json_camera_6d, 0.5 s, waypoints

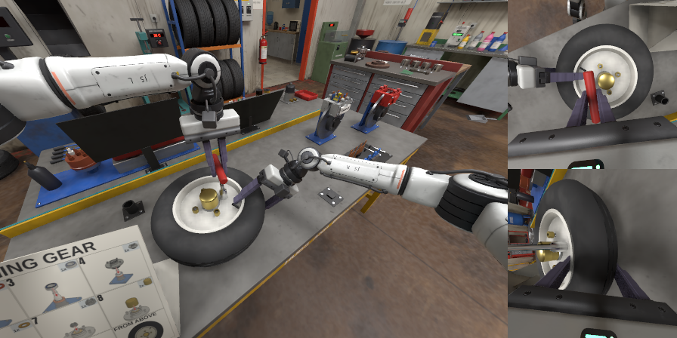R -18 124 585, -70 58 42, 71 45 54, 94. L -102 4 492, -1 75 66, -92 25 -30, 21. Base. Head 0 43. Camera 1366, 0 -73 -68
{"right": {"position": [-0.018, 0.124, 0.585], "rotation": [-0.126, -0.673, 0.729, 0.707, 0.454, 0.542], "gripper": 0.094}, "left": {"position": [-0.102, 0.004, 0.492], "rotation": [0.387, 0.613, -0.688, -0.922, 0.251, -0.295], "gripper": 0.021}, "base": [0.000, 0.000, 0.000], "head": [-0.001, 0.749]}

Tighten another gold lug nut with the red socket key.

{"right": {"position": [-0.018, 0.124, 0.586], "rotation": [-0.127, -0.675, 0.727, 0.706, 0.453, 0.544], "gripper": 0.084}, "left": {"position": [-0.101, -0.014, 0.473], "rotation": [0.363, 0.621, -0.695, -0.932, 0.234, -0.277], "gripper": 0.000}, "base": [0.000, 0.000, 0.000], "head": [-0.001, 0.748]}
